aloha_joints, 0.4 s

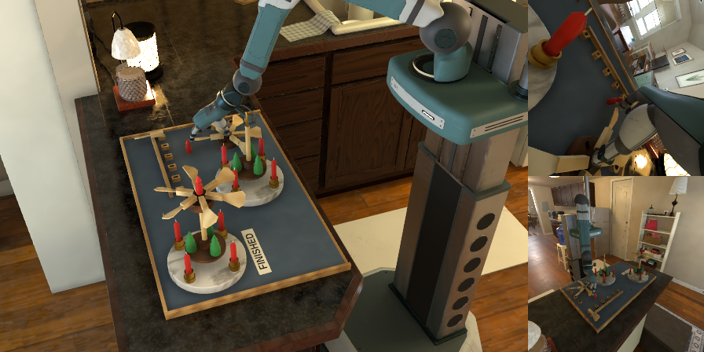R joints 37 62 99 -21 -34, 529 -363 966, -10 -34 -93, 98 -19 -3, 61, tips 14 -5 125, 15 98 125, 6 44 65. Torso joints 882. Base. Camera 955 994 2008, -31 -70 -65, -91 41 -1
[0.649, 1.082, 1.720, -0.358, -0.585, 0.63, 0.014, -0.005, 0.125, 0.015, 0.098, 0.125, 0.006, 0.044, 0.065, 0.882, 0.000, 0.000, 0.000]

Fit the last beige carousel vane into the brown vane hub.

[0.624, 1.032, 1.736, -0.227, -0.585, 0.65, 0.014, -0.005, 0.125, 0.015, 0.099, 0.126, 0.006, 0.044, 0.073, 0.882, 0.000, 0.000, 0.000]
